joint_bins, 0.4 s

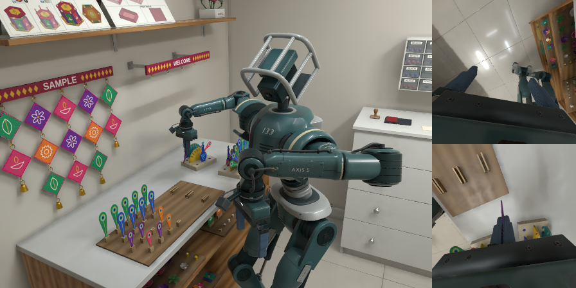R joints 89 112 -94 112 -92 83 -31, 256 -545 938, 3 -1 -100, 51 -86 2, 1. L joints -7 109 17 111 111 -91 25, 362 408 1081, 0 0 -100, 0 -100 0, 110. Torso joints 397. Base. Camera 688 1059 1632, -32 -87 -37, -93 36 -3

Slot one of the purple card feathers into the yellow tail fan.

138 158 125 85 143 125 58 1 128 128 128 128 128 128 128 255 129 128 128 128
